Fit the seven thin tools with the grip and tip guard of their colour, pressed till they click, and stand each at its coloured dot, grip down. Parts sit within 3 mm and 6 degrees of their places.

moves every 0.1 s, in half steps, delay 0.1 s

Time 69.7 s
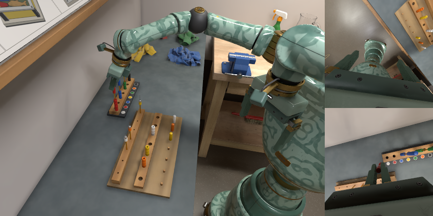C542 R456638432466594506518500598013e539579462 L564600341500600500459500591110e601545278

R493508569
R497516542
R500518520500500500500
R500512506
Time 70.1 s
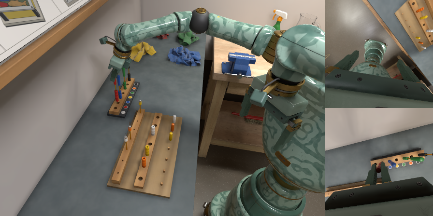C542 R455641447466594506518500598013e541581467 L564600341500600500459500591110e601545278

R500504500
hold
hold
hold
R502504500
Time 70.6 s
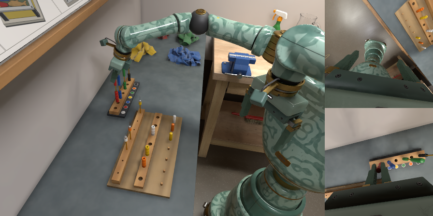C542 R454642448466594506518500598013e541582467 L564600341500600500459500591110e601545278

R502508500
R502514500
R502518500e498502498
R500524500e498504496
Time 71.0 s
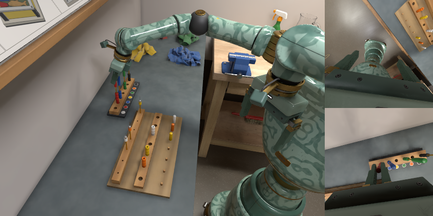C542 R455644448466594506518500598013e541583467 L564600341500600500459500591110e601545278

R500526500e498506496
R502518500
hold
hold
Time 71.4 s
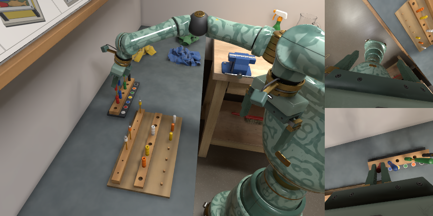C542 R455649448466594506518500598013e541584466 L565600341500600500459500591110e601545278

hold
R500502500500500500515
hold
hold
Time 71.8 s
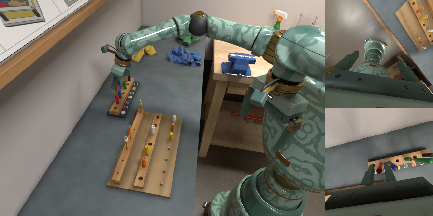C542 R455649448466594507518500598028e541584466 L564600341500600500459500591110e601545278

hold
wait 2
R512486499
R526472496
R541462489
